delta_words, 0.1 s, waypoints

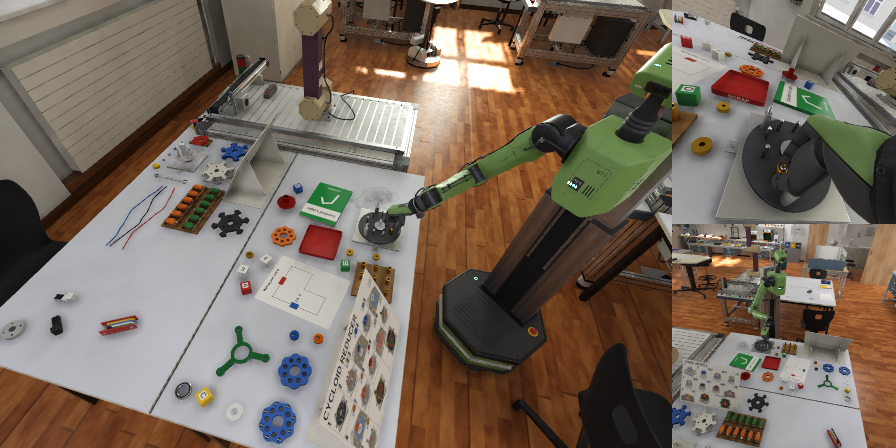R 263 1017 904, -11 98 -17, -84 0 54, 7, tips 16 31 124, 16 61 126, 7 45 62, -10 43 55. Base. Camera 1789, 2 74 67, 100 -3 0

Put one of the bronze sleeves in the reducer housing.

R right 0 open 2t500499500i500501500m500500500r500499500 B499500500
